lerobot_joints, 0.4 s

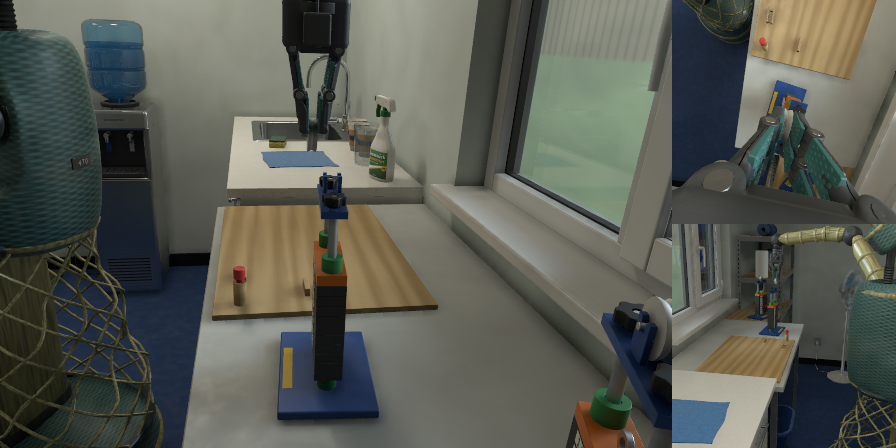R joints 141 24 25 69 -29 -82 81, 864 -321 392, -2 8 -100, 94 35 1, 11. Torso joints 620. Base. Camera 1065 -972 494, -23 91 -35, 97 26 4
{"j1.pos": 141.3, "j2.pos": 24.2, "j3.pos": 24.9, "j4.pos": 68.7, "j5.pos": -29.1, "j6.pos": -82.2, "j7.pos": 81.0, "grip.pos": 10, "t1.pos": 619.8, "forward.pos": 0.0, "left.pos": 0.0, "turn_left.pos": 0.0}

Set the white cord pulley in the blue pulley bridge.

{"j1.pos": 136.9, "j2.pos": 22.6, "j3.pos": 23.3, "j4.pos": 59.8, "j5.pos": -32.0, "j6.pos": -83.5, "j7.pos": 77.5, "grip.pos": 0, "t1.pos": 619.2, "forward.pos": 0.0, "left.pos": 0.0, "turn_left.pos": 0.0}
